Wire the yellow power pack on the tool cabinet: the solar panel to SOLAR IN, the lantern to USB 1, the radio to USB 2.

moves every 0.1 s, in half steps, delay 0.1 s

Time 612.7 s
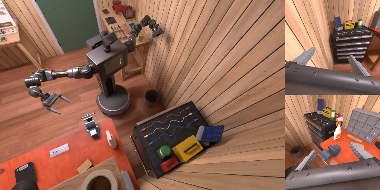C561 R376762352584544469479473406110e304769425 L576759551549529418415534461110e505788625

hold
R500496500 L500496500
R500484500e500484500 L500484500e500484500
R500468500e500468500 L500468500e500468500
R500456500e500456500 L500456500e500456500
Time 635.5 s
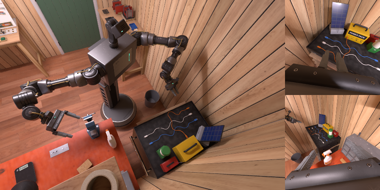C561 R430708301589544485498473404110e344715359 L604767398560558445431504428023e598698480

B514501550
R496500501 L498498500 B513501544
B511501535
L498498500 B508501526
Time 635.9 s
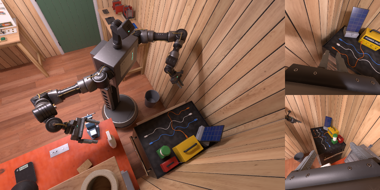C561 R460708295590544499512473405110e366715339 L617767418568558455443504418023e598698498

B505501518
R494498501 L496498497
B505501497
B517500483
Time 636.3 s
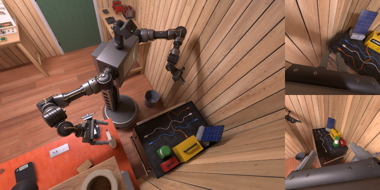C561 R471708295590544504518473405110e375715334 L621767425570558459447504415023e598698505

B533500466
R512504492 L512508492 B546498450
L517512487 B553497441
R508504491 L506506489 B557497438
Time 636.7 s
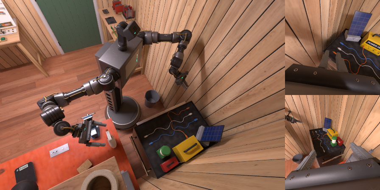C561 R467707291590544497510472404110e377715336 L629766408567558453441504420023e613698488

B553497444
B545498451
B533498463
L496496507500500500500 B517499480
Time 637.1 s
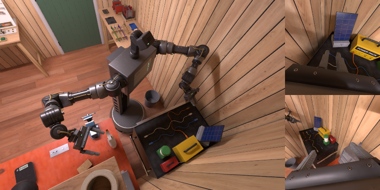C561 R463708280588544482494473404110e379715342 L641768369558559443428504431023e637698452

R496496507 L498496510
R498496508
hold
R500500502
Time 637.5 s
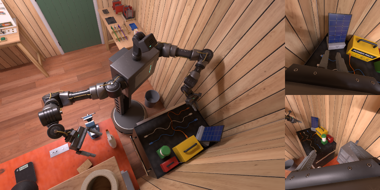C561 R460708279587544479491473404110e379715343 L641767362556559441426504433023e641698444

hold
hold
hold
L499498504
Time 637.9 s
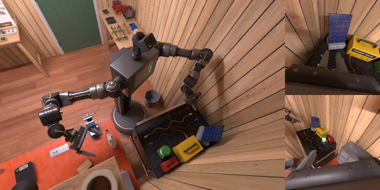C561 R460708279587544479491473404110e379715343 L641767362556559441426504433023e641698445

hold
hold
R527510505502494500460 L505500495500500500477
R556522513502488502460 L508498489
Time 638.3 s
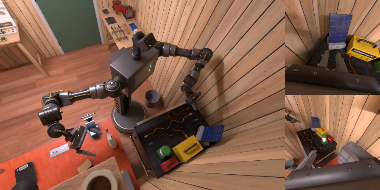C561 R460708279587544479491473404110e379715343 L641767363556558441426504433023e641698445

R580536520504484503460 L513496486
R593544525504484503460 L514496482
R596548529504482503460 L514496482
R596548529504482503460 L516496481
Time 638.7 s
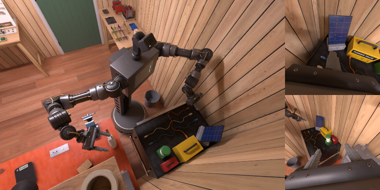C561 R475715283588546489501475403069e382718335 L643766360556559441426504433000e641698445

R596548527504480503468 L517496477
R596550527504480503500e535504436 L520498473
R598552528504482503500 L520498471500500502500
R598550528504482503500 L522498470
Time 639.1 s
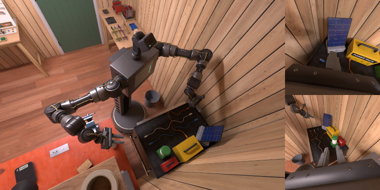C561 R495725289588548502515477404023e388719324 L647766355556559441426504433000e641699444

R596548529504484503500 L520496471
R596550531502484502500 L520496473498498500500
R593552535502486502500 L520494473
R592552539504486503500 L520496471
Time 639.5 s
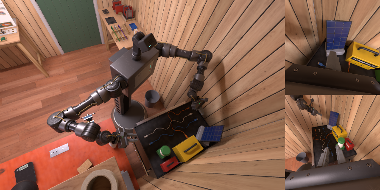C561 R515735295586550514527480406023e398716309 L651765349556559442426503433000e640701442

R592550541504488503500 L520496471
R589550542501490504500 L522496472e495498485
R589550546501492504500 L522492474e495496487
R588550548504492503500 L522492474498500500500e495498487
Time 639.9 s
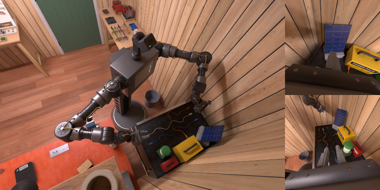C561 R534746303582552523537483409023e414713294 L656764343556559442427503432000e639701439

R585552552504494503500 L520492473
R583552553502496502500e604508451 L520492473498500500500
R583552555502496502500 L522492474498498500500
R582550557502498502500 L522492474
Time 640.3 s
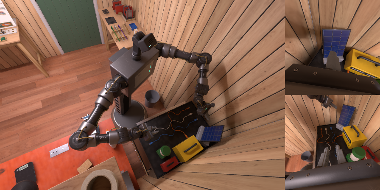C561 R552757314580553529542486410023e435714283 L660763337556558441427503432000e638701436

R580550561504498503500 L522490474498500500500
R579550563 L522490474496500499500
R577550562502500502500e618532491 L522488474
R576550566504502503500e618534499 L519488475498500498500
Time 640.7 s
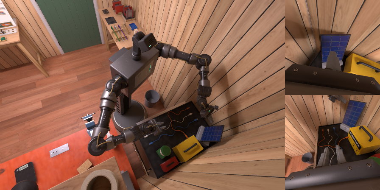C561 R569767327578554531544488411023e459720277 L665761332557557441427502432000e637701432

R576550568e615540507 L522486474498500498500
R572550567502504500500e609546516 L521490476496500497500
R572550569502504500500 L522490474
R574548570504504503500 L521490476
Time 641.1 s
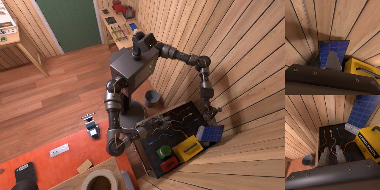C561 R585777341578554532543490410023e483728278 L669759326558555440427502432000e635702428

R576548568 L522488474498500500500
R576550568502504502500 L522490474496500499500
R575550566504504501500e590544551 L522492474496502497500
R576550566504504501500e587542556 L522494474
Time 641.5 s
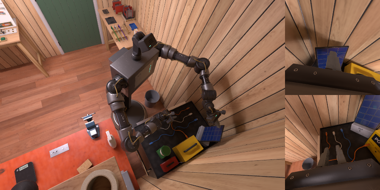C561 R600788355578555531541493409023e504738286 L674757320558554439427501431000e632703424

R577550564502504502500 L522498474498502498500
R577550562502504502500 L520500473496502499500
R580550561504504503500 L519502475496502499500
R580550557 L518504479498504500500
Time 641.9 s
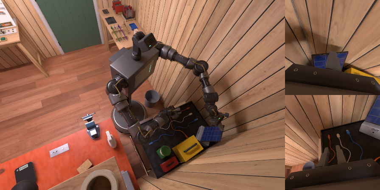C561 R616798369577555531539496408023e522746299 L679756315558553437426501433000e629705419

R583550555502502500500 L514506482498504498500
R582550551502502502500 L511508486498504498500
R576546546504502503500 L508508489498504500500
R568540536 L507508493498504500500
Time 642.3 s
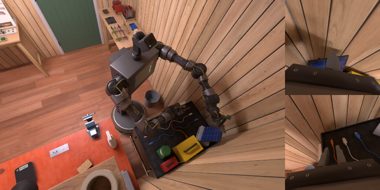C561 R633809381577556531538498408023e535754315 L682758311556551435424501435000e627708415

R550530524502502500500 L503508495
R530520512 L501508494500502500500
R514508503500502500500
hold
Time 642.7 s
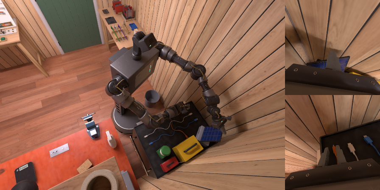C561 R644815387577556531538500407023e543757328 L683759310555551434423500436000e626710414

hold
hold
hold
hold
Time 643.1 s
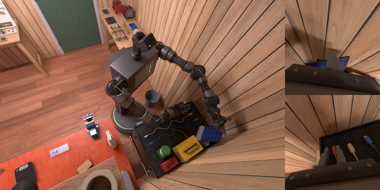C561 R645815387577556531537500407023e543757329 L683759309555551433423500436000e626711414

hold
L500500502
hold
R500500500
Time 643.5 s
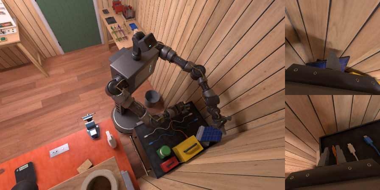C561 R645815387577556531537500407023e543757329 L683759309555551434423500436000e626711414

hold
hold
R506512501
R510524502500502502500
R511534504
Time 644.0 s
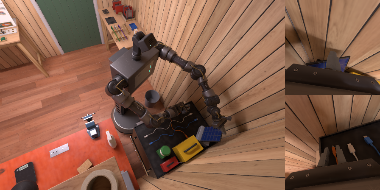C561 R645816387577556531537500407023e543757329 L683759309555551434423500436000e626711414

R511534504
R507526504
R502514502
hold
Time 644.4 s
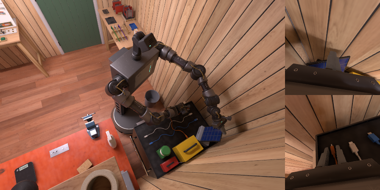C561 R648823387577557530536500407023e544760335 L683759310555551433423500436000e626711414

hold
hold
R498504498500500502477
hold
hold
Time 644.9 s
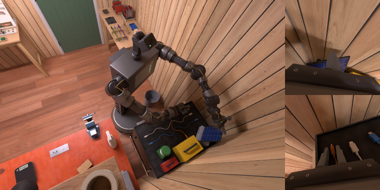C561 R648823387577557530536500407023e544760335 L683759310555551433423500436000e626711414

R498504500
hold
hold
R498500500
R496480499500504502500 L500506500
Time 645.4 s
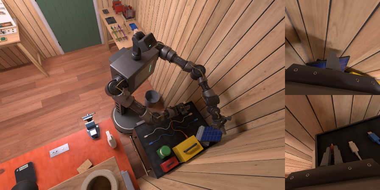C561 R647823387577557530536500407011e544760335 L683759309555551433423500436000e626711414

R495452495500510500500 L498510500
R491426484500520500500 L496512499
R487418471500530500500 L496512499
R493428452502536500500 L498514500
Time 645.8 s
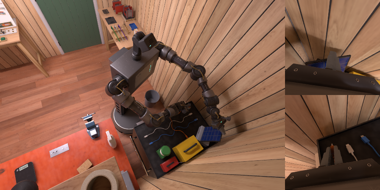C561 R646812385579557522526500404011e544757330 L683762309555551433423500436000e626712414

R501452435502538500500 L500516500
R511486413500538500500 L500522500
R518512398500538500500 L500528500
R518526387500536500500
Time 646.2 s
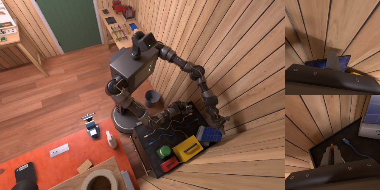C561 R646804370582557500500501400011e542755325 L683762309556549433423500436000e626713414

R515526385500536500500 L500530500
R505520383502536500500
R499516384502538500500
R502522390500536500500
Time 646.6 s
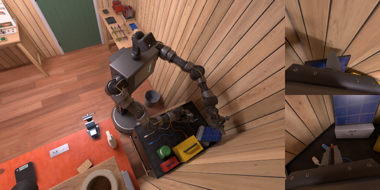C561 R648809347580557480474502403011e540756323 L683762309556548432423499436000e627713414

R509530402500534500500
R518534432500526500500
R522532460500516500500
R516520483500508500500
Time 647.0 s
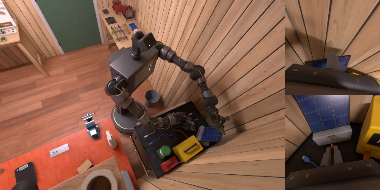C561 R649814329573557463454502411011e540758324 L683762309556548432423499436000e627713415

R507508493
hold
hold
R504504499
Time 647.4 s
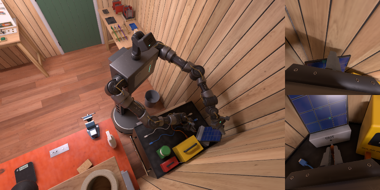C561 R650815328573557462452502412011e541758327 L683762309556548432423499436000e627713414

hold
hold
R507506497
R509508496
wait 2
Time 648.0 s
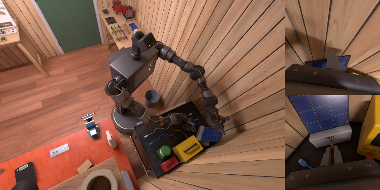C561 R651816328573557462452502412011e542758328 L683762309556548432423499436000e627713414

hold
R514504493
R523504488
R521504488
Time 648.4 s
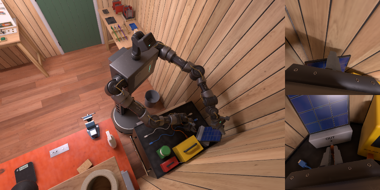C561 R653816328573557462452502412011e542758329 L683762309556548432423499436000e627713414

R516504491
R518504489
R521502488
R523504486
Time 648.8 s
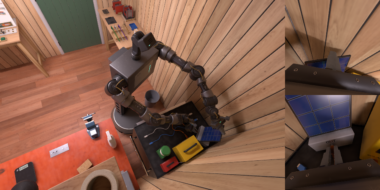C561 R655816326573557462452502412011e545757333 L683762309556548432423499436000e627713414

R525504485
R523504486
R514504491
R507504493
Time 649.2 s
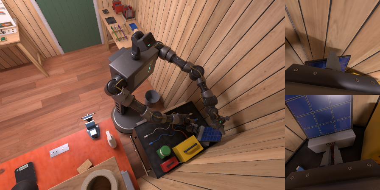C561 R657816325572558462452502412011e547756336 L683762309556548432423500436000e626714414

R501504496
R500504498
hold
hold
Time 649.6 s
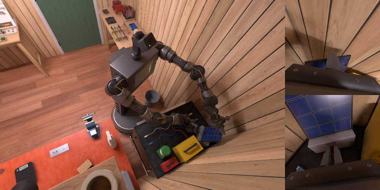C561 R657816325573557462452502412011e546757334 L683762309556548432423499436000e627713415

R502504498500500500512
hold
hold
hold
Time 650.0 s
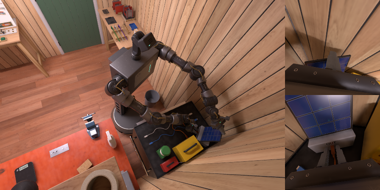C561 R657816325573557462452502412023e546757334 L683762309556548432423499436000e627713414

R502500498
R495484503 L500526500
R488468510500494500500 L500522500
R486466530500482502500 L498518500
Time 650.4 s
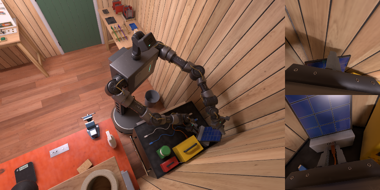C561 R656814326573557462453502412023e545756332 L683762309556548432423499436000e627713414

R491476555502472502500 L498512500
R499490575502466502500 L498506500
R503500588500464502509 L498500500
R497500595498462502500 L498492500
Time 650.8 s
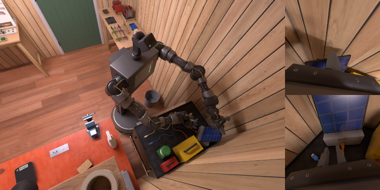C561 R654809339579558477471502404023e542755325 L683762309555550433423500436000e627712414

R490496600500462500500 L498484500
R482492598500462500500 L498482502502500500500
R479496596500464500500 L495488503504500503500
R484510582500464500500 L497494505
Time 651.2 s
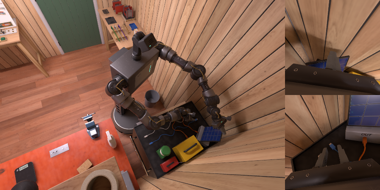C561 R652809359582558498498501400032e542754324 L683759309555551434423500436000e626710414

R491526564500466500500 L499496506504500503500
R498536538500474500500 L499498504
R502534519500484500500 L498500502502500502500
R501522506500490500500 L498500502
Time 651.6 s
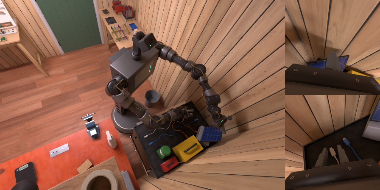C561 R650814370580558515518500402032e543755326 L682758310554554435423500436000e626709414

R500508502
hold
hold
hold
hold
